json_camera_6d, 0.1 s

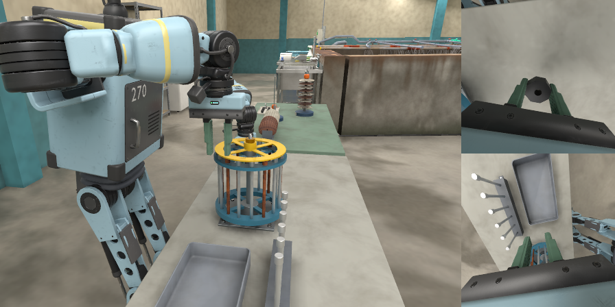R -26 -9 701, 1 94 34, -98 -5 18, 28. L 61 38 1362, 0 94 35, 50 -31 81, 42. Base. Camera 571, -1 -94 -34
{"right": {"position": [-0.026, -0.009, 0.701], "rotation": [-0.190, 0.336, -0.923, -0.982, -0.051, 0.183], "gripper": 0.028}, "left": {"position": [0.061, 0.038, 1.362], "rotation": [-0.864, -0.175, 0.472, 0.503, -0.305, 0.808], "gripper": 0.042}, "base": [0.000, 0.000, 0.000]}

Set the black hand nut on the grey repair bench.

{"right": {"position": [-0.026, -0.009, 0.701], "rotation": [-0.192, 0.334, -0.923, -0.981, -0.055, 0.185], "gripper": 0.028}, "left": {"position": [0.061, 0.072, 1.376], "rotation": [-0.865, -0.172, 0.471, 0.502, -0.306, 0.809], "gripper": 0.030}, "base": [0.000, 0.000, 0.000]}
